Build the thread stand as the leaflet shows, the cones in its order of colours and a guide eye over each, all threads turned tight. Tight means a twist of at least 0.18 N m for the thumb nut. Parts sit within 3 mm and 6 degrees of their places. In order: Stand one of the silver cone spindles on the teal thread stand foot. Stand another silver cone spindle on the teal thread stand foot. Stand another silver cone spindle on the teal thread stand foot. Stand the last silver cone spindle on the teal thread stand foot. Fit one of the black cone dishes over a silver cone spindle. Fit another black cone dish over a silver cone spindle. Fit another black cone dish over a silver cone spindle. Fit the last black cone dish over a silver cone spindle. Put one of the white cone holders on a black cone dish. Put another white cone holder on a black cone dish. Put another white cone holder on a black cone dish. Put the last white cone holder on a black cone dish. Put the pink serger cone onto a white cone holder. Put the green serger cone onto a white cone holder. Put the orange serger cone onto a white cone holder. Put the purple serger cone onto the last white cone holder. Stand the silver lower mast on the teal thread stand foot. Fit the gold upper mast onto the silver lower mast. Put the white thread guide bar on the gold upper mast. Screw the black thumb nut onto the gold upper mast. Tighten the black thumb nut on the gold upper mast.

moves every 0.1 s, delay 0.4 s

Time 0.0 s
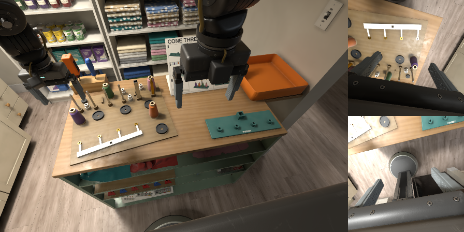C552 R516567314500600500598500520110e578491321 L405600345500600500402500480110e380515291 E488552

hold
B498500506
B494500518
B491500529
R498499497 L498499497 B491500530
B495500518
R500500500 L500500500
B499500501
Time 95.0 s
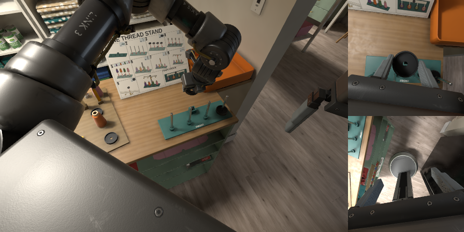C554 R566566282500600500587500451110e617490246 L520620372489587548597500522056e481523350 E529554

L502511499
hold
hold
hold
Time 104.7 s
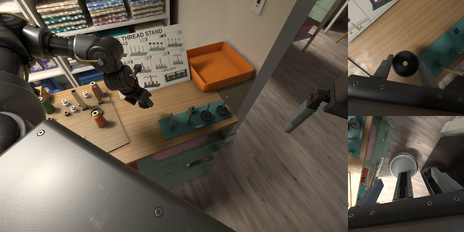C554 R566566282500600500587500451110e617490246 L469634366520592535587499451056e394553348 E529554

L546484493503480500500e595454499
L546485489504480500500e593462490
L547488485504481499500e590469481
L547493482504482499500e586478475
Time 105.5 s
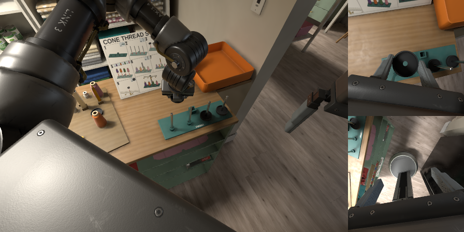C554 R566566282500600500587500451110e617490246 L504623363499589546600501500056e461524357 E529554

L502511498
hold
L500501500500500500500
hold
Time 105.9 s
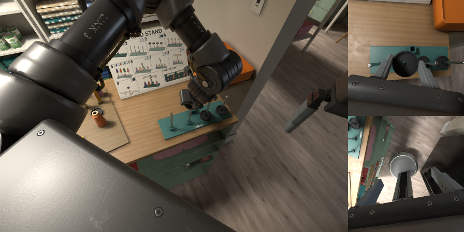C554 R566566282500600500587500451110e617489247 L516626358492587550599500516056e486522348 E529554

hold
L500503499
L500508500
L500518500
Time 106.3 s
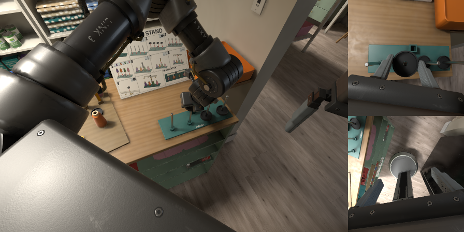C554 R566566282500600500587500451110e618489246 L516628357492587549599499517056e489524347 E529554

L500527500
L500538499
L500545500
L500547500
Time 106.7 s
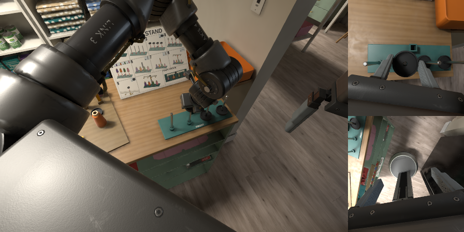C554 R566566282500600500587500451110e617490246 L516629357492587549599500517056e489525347 E529554

L499542500
L499532500e499533503
L499522500e496525503
L500511500e496516501
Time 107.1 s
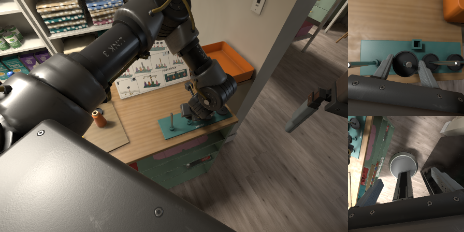C554 R566566282500600500587500451110e617490246 L516645357492587549599500517056e491537348 E529554

hold
hold
hold
hold
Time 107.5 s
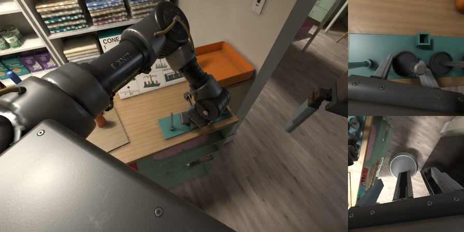C554 R566566282500600500587500451110e617490246 L516657357492587549599500517056e492550349 E529554

hold
L500500500500500500513
hold
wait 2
L500494500
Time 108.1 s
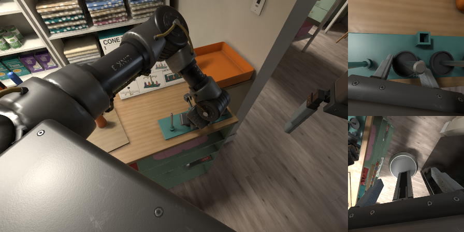C554 R566566282500600500587500451110e618490246 L516658357492587549599499517056e492552349 E529554

L499483500
L498468501
L497454502
L494447504e486452503
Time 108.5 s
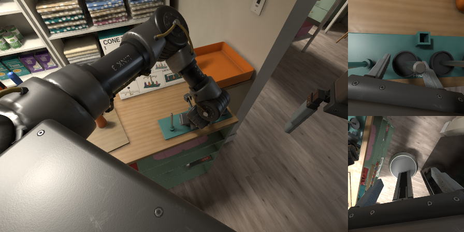C554 R566566282500600500587500451110e618490246 L516658357492587549599500517069e492552349 E529554

L490446507499501500500
L483453512499501501485
L477463516498502501500
L469477520498503501500
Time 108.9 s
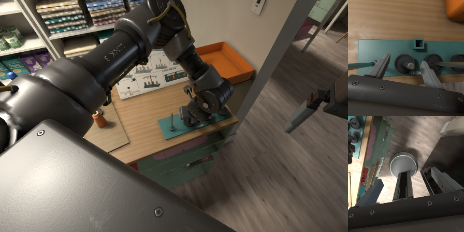C554 R566566282500600500587500451110e618490246 L516645358492587549599499516069e489543350 E529554

L461490523498503500500
L453500525498503500500
L448504524497504500500e433501513
L445506521497505500500e428504509
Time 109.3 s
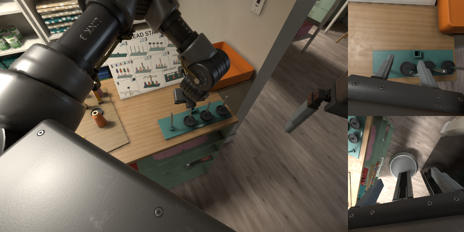C554 R566566282500600500587500451110e617490246 L509627363493587548599500514054e479527352 E529554

L444506517497505500500e419515506
L443506513497505500500e417521500
L441506509497505500500e415526493
L441506504498505500500e418522485
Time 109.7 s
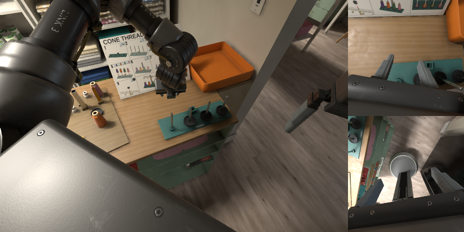C554 R566566282500600500587500451110e618490246 L491627371495589545600501509054e456525358 E529554

L440506499498505500500e419521477
L442505494498505500500e422523470
L443505489497505500500e425524463
L443506485497505500500
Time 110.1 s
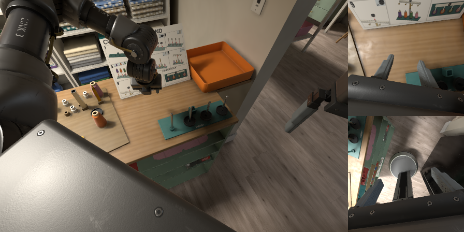C554 R566566282500600500587500451110e618490246 L469629376498591542600501502054e425531358 E529554

L445507481497505500500
L446506477498504500500
L447505473498504500500
L450505472498504500500
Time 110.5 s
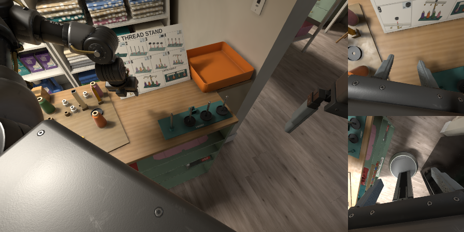C554 R566566282500600500587500451110e618490246 L446632374501592539600501496054e394540347 E529554

L457504472498504500500
L466503477498503500500
L477502483499502500500
L487502490
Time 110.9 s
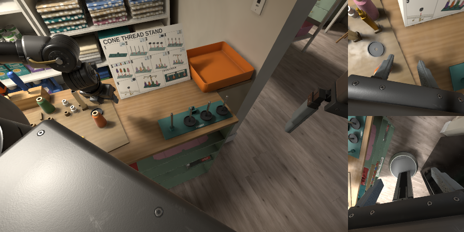C554 R566566282500600500587500451110e618490246 L428633366503593536600500490054e370549326 E529554

hold
hold
L500500500
hold
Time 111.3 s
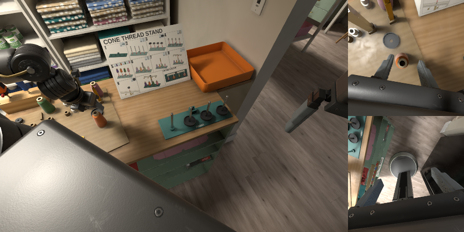C554 R566566282500600500587500451110e618490246 L414635357505594534599500486054e358556307 E529554

L500501500
L500508500
L500515500
L499520500
L500520500
